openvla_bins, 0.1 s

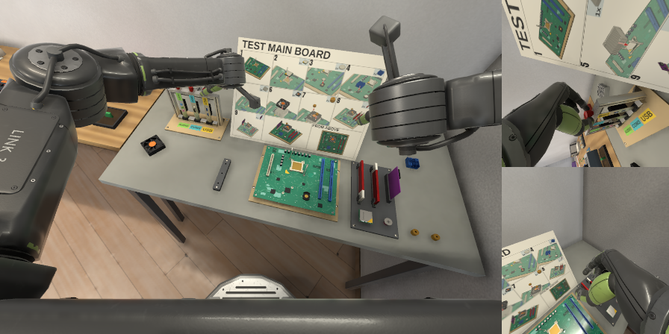R 245 -98 440, -9 -1 100, 97 -23 9, 19, tips 15 23 125, 15 70 125, 6 44 74, -10 40 66, -21 39 60. L -140 -240 683, -68 23 69, -26 81 -53, 5, tips 15 -32 124, 16 -60 126, 6 -44 75, -10 -40 66, -22 -39 60. Base. Head 0 56. Camera 584, 0 -56 -83

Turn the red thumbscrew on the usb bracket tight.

128 128 128 128 128 128 50 128 128 128 128 128 128 128 128 128 128 128 128 128 128 128 128 128 128 128 128 128 5 128 127 128 128 128 128 128 128 128 128 128 128 128 128 128 128 128 128 128 128
